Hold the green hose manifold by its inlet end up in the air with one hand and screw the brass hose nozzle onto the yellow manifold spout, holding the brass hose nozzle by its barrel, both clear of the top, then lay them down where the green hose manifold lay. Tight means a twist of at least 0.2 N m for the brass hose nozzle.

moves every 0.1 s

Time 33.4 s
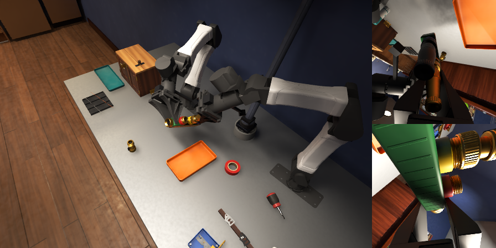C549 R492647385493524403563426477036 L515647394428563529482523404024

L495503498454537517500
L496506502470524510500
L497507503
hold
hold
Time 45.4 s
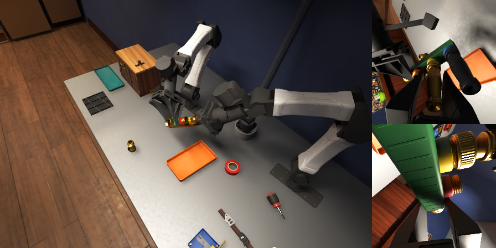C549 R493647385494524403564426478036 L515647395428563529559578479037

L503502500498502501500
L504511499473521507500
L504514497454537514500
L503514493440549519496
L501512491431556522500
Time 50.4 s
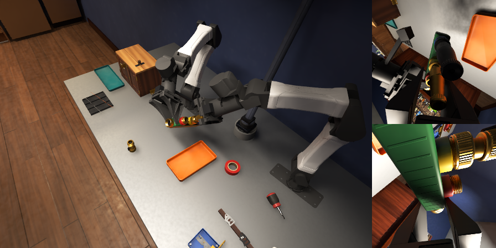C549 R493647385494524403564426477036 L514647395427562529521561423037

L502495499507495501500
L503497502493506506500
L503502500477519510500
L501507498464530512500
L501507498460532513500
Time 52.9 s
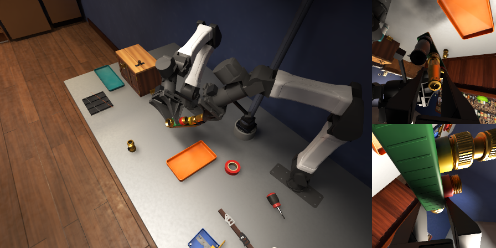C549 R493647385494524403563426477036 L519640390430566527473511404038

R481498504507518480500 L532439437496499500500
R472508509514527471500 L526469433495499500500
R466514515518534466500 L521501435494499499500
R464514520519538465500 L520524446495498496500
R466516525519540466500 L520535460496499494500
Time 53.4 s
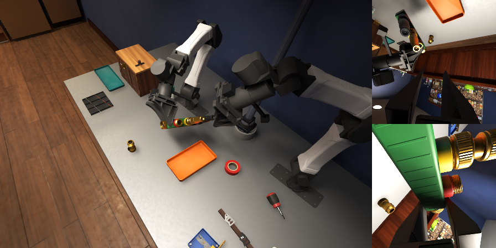C549 R485656389479545413536421450036 L525627366425564518482507402038

R469517529519542467500 L514527478
R471517532520543469500 L508512490500502499500
R472517535520544471500
R472517538521545474500 L501495500
R472517540521546477500
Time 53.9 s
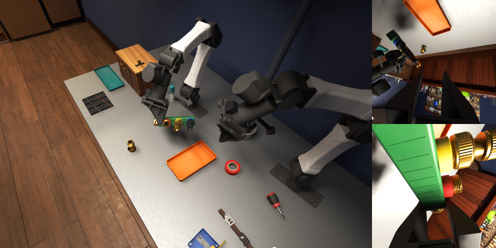C549 R475667401466577445482438424036 L529635360429569517483506402038

R473517543523547479500
R474517545524547482500
R473516547526547485500
R471515547526546489500
R470518546526543493500
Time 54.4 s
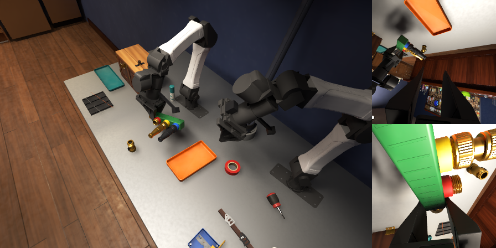C549 R466678417470595492434474430036 L529634360429569517483506402038

R470531538522536497500
R473546529517528500500
R482550518511518501500
R491549509505510501500
R495537502
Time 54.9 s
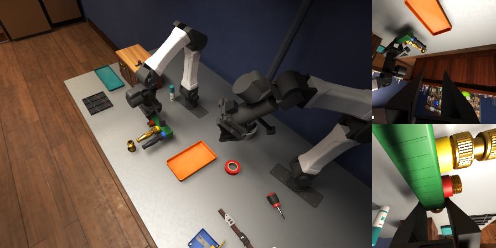C549 R462695430480595526415497448036 L529634360429569517483506402038

R493522497497503503500
R490512493
R490507493496503504500
R492507494
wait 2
R496506497498502501500
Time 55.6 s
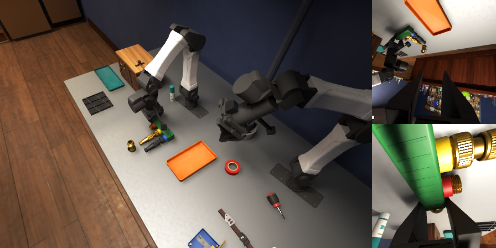C549 R463699431481594527414498449036 L529634360429569517483507402038

R499506499499502500516
R500506500
R500506500500502499500
hold
R502502500
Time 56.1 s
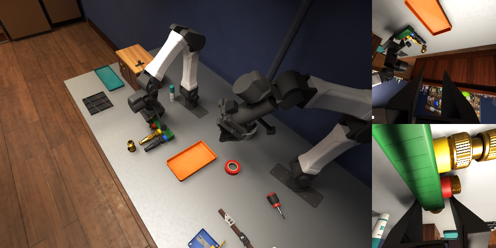C549 R462700431481594527414498449052 L529634360429569517483507402038

R507485501501501498500
R513464502501501497500
R514443499
R513426495498501500500
R512424493496501502500
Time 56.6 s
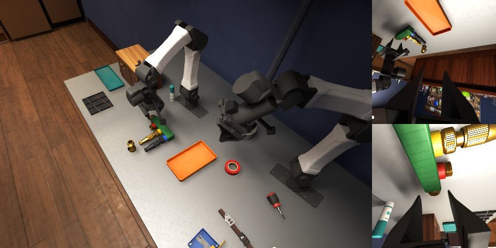C549 R463686429479594526414495449052 L529634360429569517483507402038

R515433496496501502500
R515448498497501501500
R513460498497500501500
R510473499497500501500
hold
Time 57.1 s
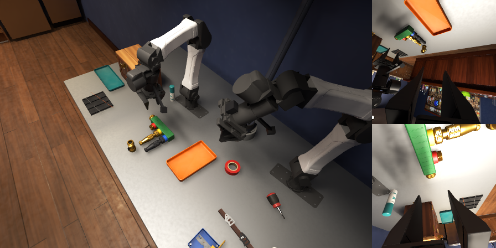C549 R464670427475594521415489449052 L529634360429569517483507402038

hold
hold
hold
R504492498
hold
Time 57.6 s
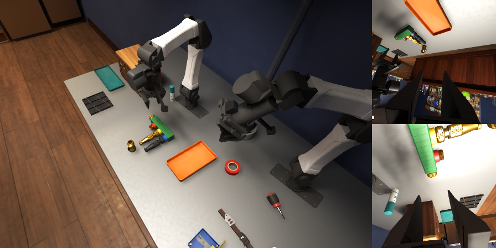C549 R465669427475594522415490449052 L529634360429569517483507402038

hold
hold
hold
hold
hold
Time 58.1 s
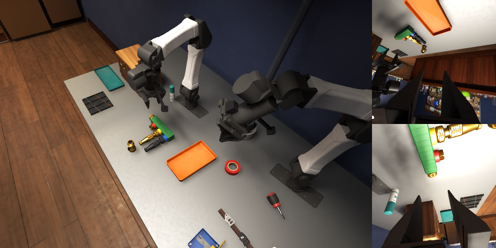C549 R465669427475594522415490449052 L529634360429569517483507402038

done
